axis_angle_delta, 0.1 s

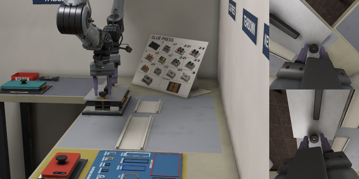R 41 -49 92, 0 0 -100, 97 26 0, 43. L 43 169 92, -1 0 -100, -47 88 0, 43. Base. Camera 380 -1779 556, -12 96 -25, 99 12 -1

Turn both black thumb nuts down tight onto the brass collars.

right position: 0.0 0.0 0.0; rotation: 0.00 0.00 1.00 26.0
left position: 0.0 -0.1 0.0; rotation: 0.00 0.00 1.00 25.7
base: 0.0 0.0 0.0
